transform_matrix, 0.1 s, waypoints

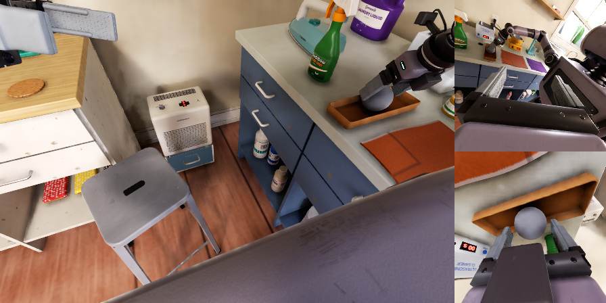R 422 -551 937, 43 -7 -90, 16 99 0, 82. L 388 30 1168, -41 -90 -12, -88 36 30, 94. Head -21 50. Camera 130 -27 1248, 60 -23 -77, -35 -94 0
right matrix: -0.889 0.164 0.428 0.422 0.147 0.986 -0.075 -0.551 -0.434 -0.003 -0.901 0.937; gripper: 0.082
left matrix: 0.228 -0.882 -0.413 0.388 -0.228 0.364 -0.903 0.030 0.947 0.300 -0.118 1.168; gripper: 0.094
head: -0.360 0.873

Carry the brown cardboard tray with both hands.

right matrix: -0.888 0.173 0.427 0.416 0.154 0.985 -0.079 -0.573 -0.434 -0.004 -0.901 0.974; gripper: 0.048
left matrix: 0.207 -0.905 -0.372 0.379 -0.253 0.317 -0.914 -0.010 0.945 0.283 -0.164 1.136; gripper: 0.054
